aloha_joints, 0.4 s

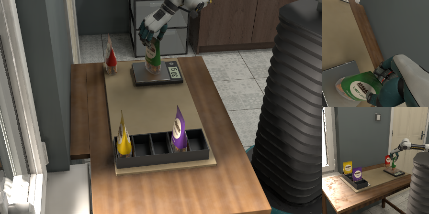R joints -8 48 106 28 -56 8, 432 -471 163, 2 -25 -97, 100 9 0, 27, tips 15 25 124, 21 67 126, 4 68 125, -12 68 122, -28 70 109. Torso joints 339. Base. Camera 1303 772 991, -48 -64 -60, -81 58 2
[-0.133, 0.839, 1.857, 0.484, -0.980, 0.132, 0.28, 0.015, 0.025, 0.124, 0.021, 0.067, 0.126, 0.004, 0.068, 0.125, -0.012, 0.068, 0.122, -0.028, 0.070, 0.109, 0.339, 0.000, 0.000, 0.000]

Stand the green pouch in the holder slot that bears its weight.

[-0.127, 0.813, 1.863, 0.417, -1.015, 0.193, 0.12, 0.015, 0.033, 0.124, 0.021, 0.057, 0.125, 0.004, 0.061, 0.125, -0.012, 0.059, 0.122, -0.028, 0.060, 0.109, 0.339, 0.000, 0.000, 0.000]
